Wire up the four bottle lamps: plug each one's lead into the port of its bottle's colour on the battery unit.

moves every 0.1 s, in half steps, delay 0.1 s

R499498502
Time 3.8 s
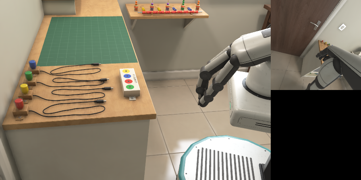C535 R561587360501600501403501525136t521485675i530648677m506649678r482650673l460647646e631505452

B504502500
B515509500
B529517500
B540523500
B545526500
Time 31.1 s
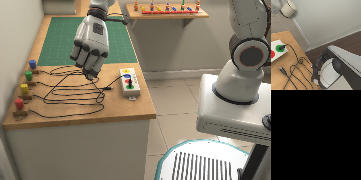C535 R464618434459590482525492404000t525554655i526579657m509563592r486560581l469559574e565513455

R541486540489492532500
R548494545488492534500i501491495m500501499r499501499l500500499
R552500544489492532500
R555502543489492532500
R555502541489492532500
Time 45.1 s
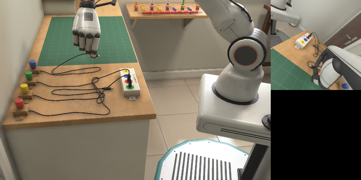C535 R460630494490599494517496402000t524553654i526579657m509562593r486559583l469558575e542536481

R519458471488494534500t500506498i501494497
R521464465486492533500i501493497m500500499l501500499
R524468462486492533500t501507497r500501498
R534476457487492531500i502492496m500500498l501500498
R546482448486492533500t501509496i502491495m500501498r500501498
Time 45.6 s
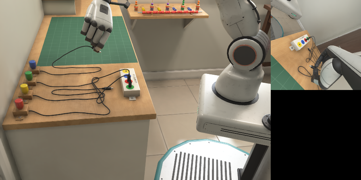C535 R463619485459589482525492403000t524553655i526578657m509563593r486559584l469558576e557522476

R552492444488492534500
R557498442488492534500m500501498r500501498l500501498
R561500441486492533500
R562500446486492533500
R562502463487490531500
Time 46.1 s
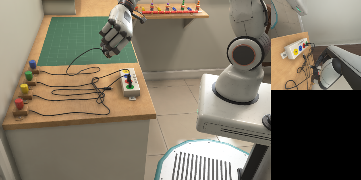C535 R476616469434568470533491406000t524553655i526578657m509564591r486561581l469559573e573512468

R563504478487490531500m500500499r500501499
R563506490486490533500
R561508496486492533500
R549508498487492531500
R536508500489492530500
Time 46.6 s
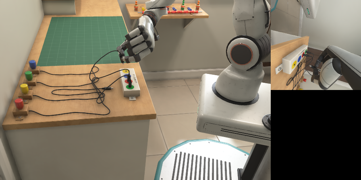C535 R492615462418540459542493410000t524553655i526578657m509564590r486561580l469559573e578511469

R521508501492492523500
R510506501495494515500
Rt501508497m500500499r499500499
Rt501505498i501494497l500500499
Rt500504498i500495497
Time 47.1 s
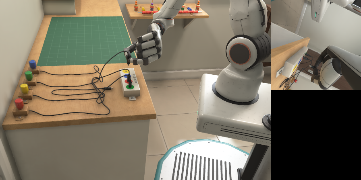C535 R497616462414521453547496412000t524553655i526578657m509564589r486561580l469559573e575514477

Rm500500501l501500500
Ri501495497r500500501l501500501
hold
hold
hold
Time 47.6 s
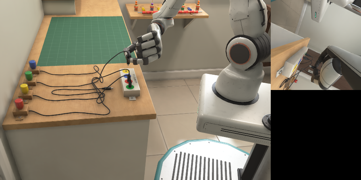C535 R497616462414521453547496412000t524553655i526578657m509564590r485561580l469559573e575514476

R502500501
hold
R500504500497500501500
R498520499
R498534499497500501500
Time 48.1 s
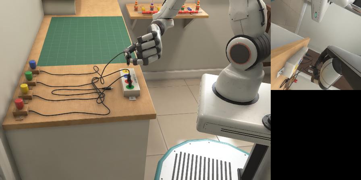C535 R497617462414520453547495412000t524553655i526578657m509564590r485561580l469559573e574514477

R498538499496500501500
R498534499496502501500
R500528500
R502522501
R502516501
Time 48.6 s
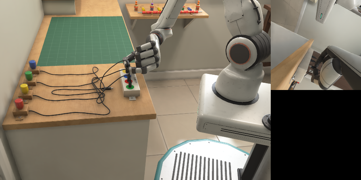C535 R496626462414518453547493412000t524553655i526578657m509564590r485561580l469559573e568520484

R500510500
R500504500
Ri501494497
Rt501506498i501493496r500500499
Ri501492496
Rt502508497i502491495m500500499
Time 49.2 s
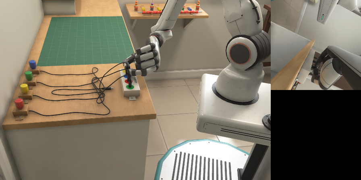C535 R496628462414518453547493412000t523553655i526578657m509564589r486561580l469559573e566521486

hold
Rt502509496i502490494
Rl500500499
Rt503514494i503486492m500500501r500500501l501500500
R501502498t504523488i505477485m500499502l501499501
R501506498t505530482i506471479m500500502l501500501
Ri505471478m499500500r500500499
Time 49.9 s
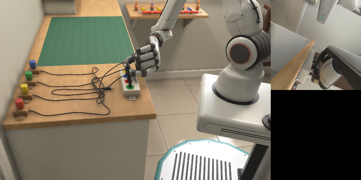C535 R496628462414519453547493412000t523554654i527578657m509563590r486561581l469559573e567521486

R500508500t506529482i506470478m500501499l500501499
R500510500
R501512498t507529483r500501499
R501514498500500500500
R501516498
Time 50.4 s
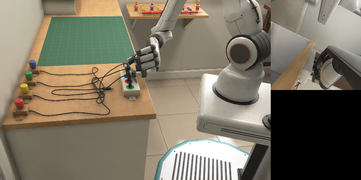C535 R497629462414518453547494412000t521555654i526579657m509564590r486561580l468559572e566522487

Rt508529482i506471479m500500499
R499506497
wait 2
Rt505520489i504480487
R501504498t501505498i501495498
R501502498t500499500i500501500
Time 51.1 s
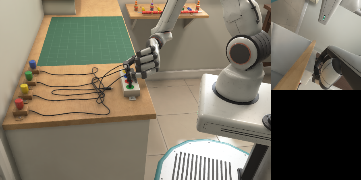C535 R497631463414519453547494412000t521555654i526579657m509564589r486561580l468560572e565523487

Rt500498500
R499500497t501498500i500502500
R498496499t501497500i500503500
R504492501t502493500i499508499m500499504r500499502l500499502
R509490503t502492500i498509499m500499508r500500505l501497507
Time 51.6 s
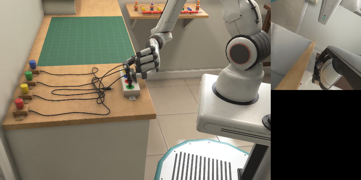C535 R496631462414519453547493412000t521552654i526581657m509564589r486561580l468560572e565523487

R517482506501500496500t503495500i499505499m500499508r500498506l501498505
R518472509504502489500t502499500m499500509r500497509l501498507
R513464507507504479500i500499500m499499508r500497507l501499506
R506460502510504472500m500498506r500498506
R499460497511506468500m500499504r500500503
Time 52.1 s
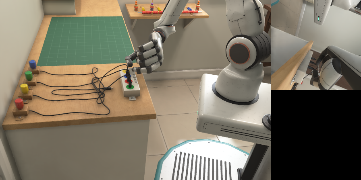C535 R500625464415527455545492411009t524545654i525589656m509563601r486558590l469556581e572517481

R492464497512506466500i500499500m500500503r500500502l501500502
R481472493512506466500r500500502
R469482491511506468500
R462488488511506468500
R460492488512506466500
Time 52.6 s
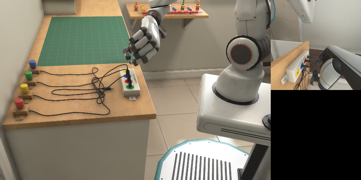C535 R496619464427558464537489408008t524546654i525588657m509561605r486557594l470556585e582509465

R460494488512506466500
R460494488511506468500
R460494488511506468500
R460494488511506468500
R461496490512508466500
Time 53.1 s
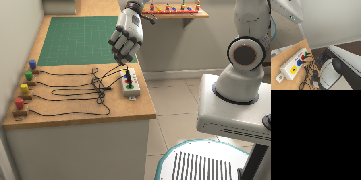C535 R486619461449583476528489405008t524546654i525588657m509561605r486557594l470556585e578509461

R463498491512508466500
R469502491511506468500
R475504493511506468500
R479506495511508468500
R480508495514508467500
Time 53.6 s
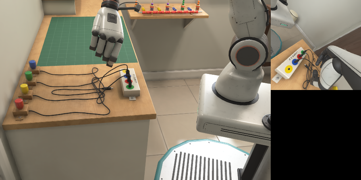C535 R478620459479597488520493402008t524546654i525588657m509561605r486557594l470556585e566513462

R480510495512506466500
R480512495511506468500
R484524497510506472500
R491534495509506476500
R496542492506504483500
